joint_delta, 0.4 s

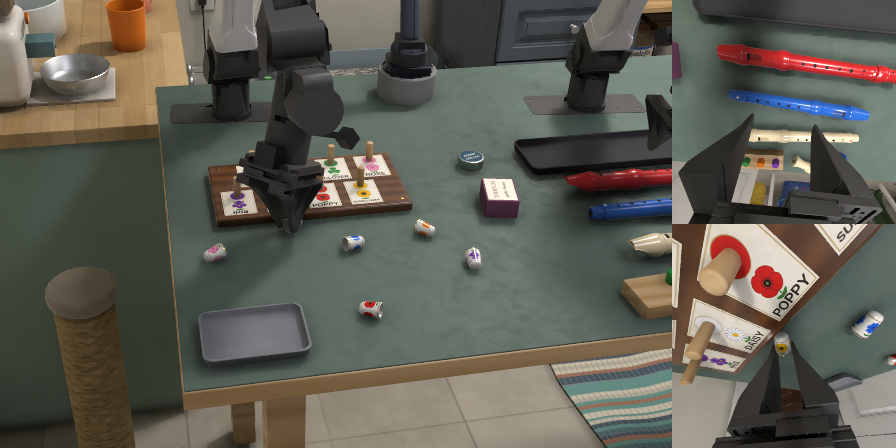R joints 14 16 110 40 106 49, 411 -228 16, 29 -21 -93, 60 80 1, 19. L joints 0 26 76 80 88 -1, 396 295 112, -2 -4 -100, 1 100 -4, 75. Camera 1392 -286 678, -82 10 -56, 10 99 3

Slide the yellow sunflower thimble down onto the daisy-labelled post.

R494509481477467368498
